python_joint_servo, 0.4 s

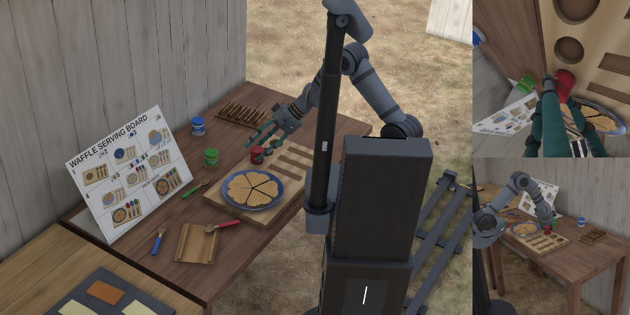R joints 39 -88 44 111 84 41 -62, 363 373 75, -18 68 -71, 18 -69 -70, 59. Torso joints 739. Base. Camera -1511 322 1468, 79 5 -61, 7 -100 0
arm.servo_j([0.679, -1.537, 0.761, 1.930, 1.469, 0.720, -1.087])
arm.gripper.move(0.059)
torso.move(0.739)
base.move(0.000, 0.000, 0.000)

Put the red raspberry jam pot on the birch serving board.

arm.servo_j([0.699, -1.557, 0.773, 1.913, 1.462, 0.722, -1.080])
arm.gripper.move(0.071)
